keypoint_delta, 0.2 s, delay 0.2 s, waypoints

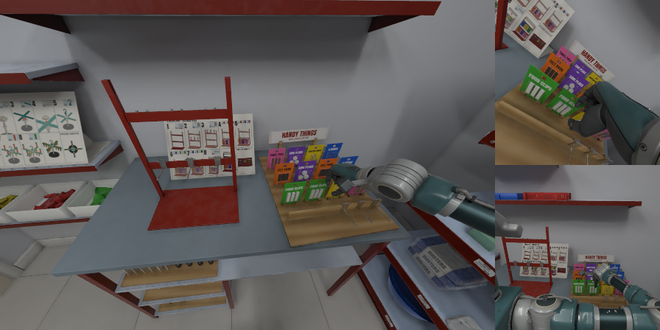R 289 418 397, -2 98 21, -16 -21 96, 14, tips 16 26 124, 15 68 125, 7 43 74, -10 40 66, -22 39 60. Base. Camera 571, 0 62 78, 100 0 0

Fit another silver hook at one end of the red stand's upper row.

R576546498497499504499501495t500500500i500499500m499500499r500500500l500500500 B500500500
